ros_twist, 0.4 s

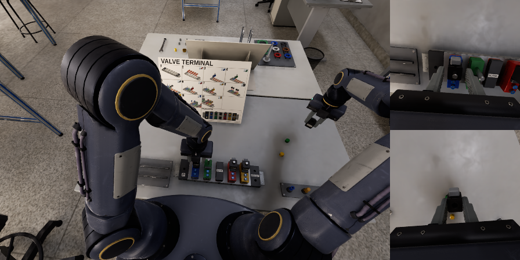R 522 -450 138, -1 0 -100, -54 -84 0, 28. L 324 27 90, 0 1 -100, 0 -100 -1, 43. Base. Head 6 57. Camera 44 4 737, 54 6 -84, 10 -100 0

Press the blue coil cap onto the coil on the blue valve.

right_twist: {linear: {x: -0.104, y: 0.229, z: 0.012}, angular: {x: -0.01, y: 0.00, z: 0.24}}
right_gripper: {position: 0.000}
left_twist: {linear: {x: 0.026, y: 0.120, z: 0.124}, angular: {x: 0.00, y: 0.00, z: 0.00}}
left_gripper: {position: 0.032}
cmd_vel: {linear: {x: 0.000, y: 0.000}, angular: {z: 0.000}}
head: {pan: 0.00, tilt: 0.00}
